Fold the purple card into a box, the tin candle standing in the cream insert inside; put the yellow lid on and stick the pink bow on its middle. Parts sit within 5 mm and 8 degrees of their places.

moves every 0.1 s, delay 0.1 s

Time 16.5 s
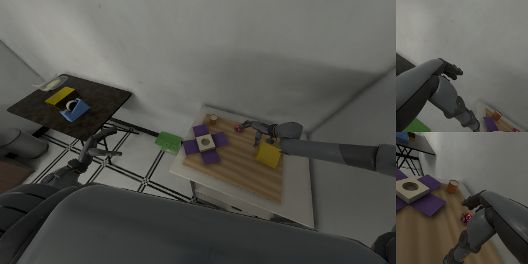C557 R572654348475597499458490590096t517481619i529610622m506613622r481613618e619551265 L412618322586528543537523410096t517513622i529394623m506393625r482393621e419598205

R550495498501497499500e500487501
R545496497500497499500e500494502
R537496498500497499500
R528497498
R515498500501499500500
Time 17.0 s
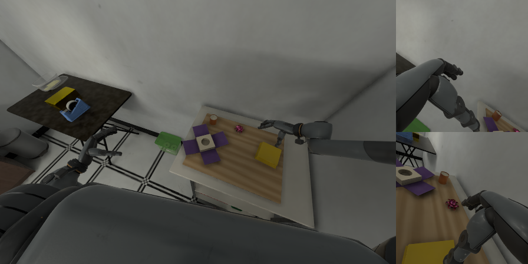C557 R598651347476597500452489587096t517481619i529610622m506613622r481613618e619545266 L412618322586528543537523410096t517513622i529394623m506393625r482393621e419598205

hold
hold
hold
R500500500
hold
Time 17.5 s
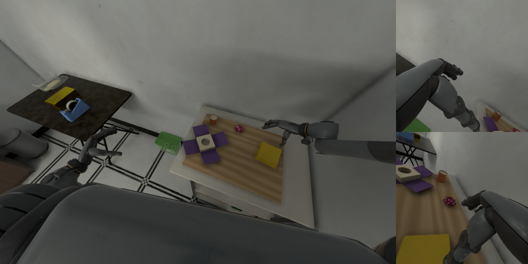C557 R602651347476597500452488587096t517481619i529610622m506613622r481613618e619545266 L412618322586528543537523410096t517513622i529394623m506393625r482393621e419598204

L501500501
L502501505501500499500
L505502513503499499500e500506508
L509503523505497498500e500509513
L514505532507497497500e500513519
L520508540507496496500e500517526
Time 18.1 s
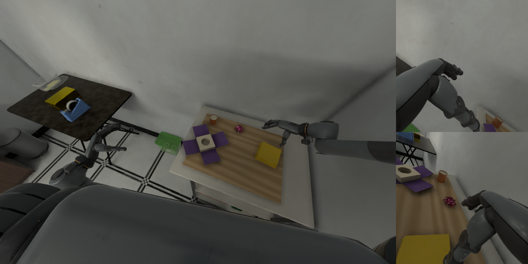C557 R602651347476597500452488587096t517481619i529610622m506613622r481613618e619545266 L415619330585524546540527412096t517513622i529394623m506393625r482393621e419600208

L527509548507496496500e501518532
L534511555506496497500e503519538
L543513560504496498500e504519543
L553515563501497499500e505518547
L564516563498499501500e507515551
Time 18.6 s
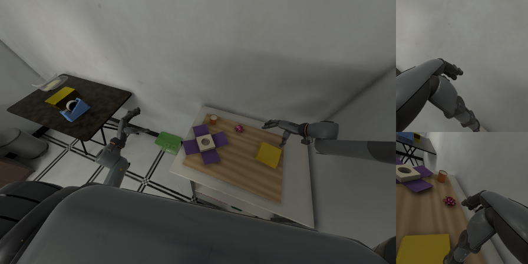C557 R602651347476597500452488587096t517481619i529610622m506613622r481613618e619545266 L434625358584513553547533418096t517513622i529394623m506393625r482393621e421610227

L575517561496501505500e509511554
L584517556494504509500e511507556
L591518548492507513500e512503558
L593519539492510517500e513498557
L590519529492512521500e514493556
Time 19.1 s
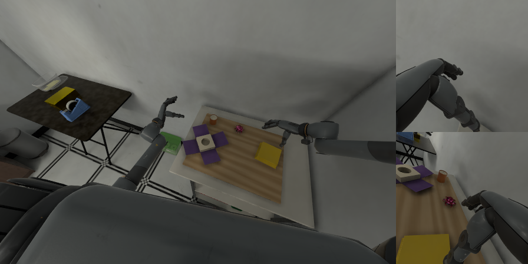C557 R602651346476597500452488587096t517481619i529610622m506613622r481613618e619545265 L478635387585529545536531412096t517513622i529394623m506393625r482393621e426615257

L584519519493514524500e514488554
L574520511494515526500e514485550
L562520505495516528500e514483547
L549518501497516528500e513481542
L536516499498515527500e512479537
